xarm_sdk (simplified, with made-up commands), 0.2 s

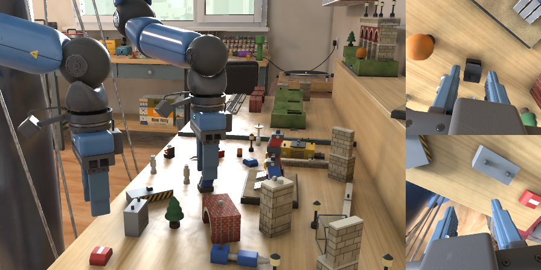R 170 -202 850, 0 -1 -100, 61 -79 0, 50. L 320 -22 847, 0 0 -100, 42 -91 0, 38. Base. Camera 461 -747 1138, -19 94 -29, 98 20 0
right.set_servo_cartesian([169.8, -202.0, 849.7, 179.8, 0.2, 37.7])
right.set_gripper_position(449)
left.set_servo_cartesian([319.7, -22.4, 846.7, -179.9, 0.0, 24.9])
left.set_gripper_position(341)
base.move(0.0, 0.0, 0.0)

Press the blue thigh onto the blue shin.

right.set_servo_cartesian([169.7, -201.7, 849.6, 179.8, 0.2, 37.7])
left.set_servo_cartesian([319.5, -21.6, 832.3, -179.9, 0.0, 24.9])
base.move(0.0, -0.1, 0.0)
